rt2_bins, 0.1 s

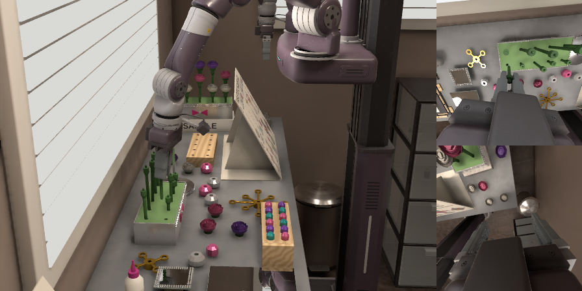R 174 -528 273, 0 0 -100, 0 -100 0, 94. L 444 475 188, 12 -5 -99, -26 -97 2, 13. Base. Camera 236 1750 741, 5 -93 -35, -100 -6 0

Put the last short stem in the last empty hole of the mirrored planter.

0 128 128 128 128 128 128 0 128 128 121 128 128 128 254 128 128 128
